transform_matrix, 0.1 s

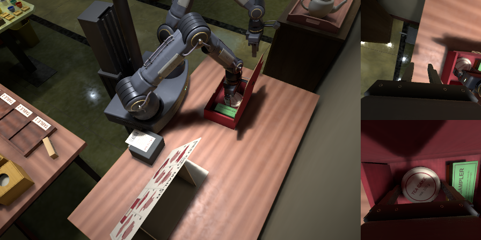R 422 107 18, 14 -2 -99, -14 -99 0, 109. L 465 319 162, 17 -1 -99, -5 -100 0, 36. Base. Camera 499 -670 955, -25 50 -83, 93 36 -7
right matrix: 0.981 -0.138 0.138 0.422 -0.136 -0.990 -0.023 0.107 0.140 0.004 -0.990 0.018; gripper: 0.109
left matrix: 0.984 -0.047 0.172 0.465 -0.045 -0.999 -0.010 0.319 0.172 0.002 -0.985 0.162; gripper: 0.036
base: 0.000 0.000 0.000

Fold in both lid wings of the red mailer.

right matrix: 0.981 -0.138 0.138 0.421 -0.136 -0.990 -0.023 0.108 0.140 0.004 -0.990 0.040
left matrix: 0.984 -0.047 0.172 0.464 -0.046 -0.999 -0.010 0.319 0.173 0.002 -0.985 0.162
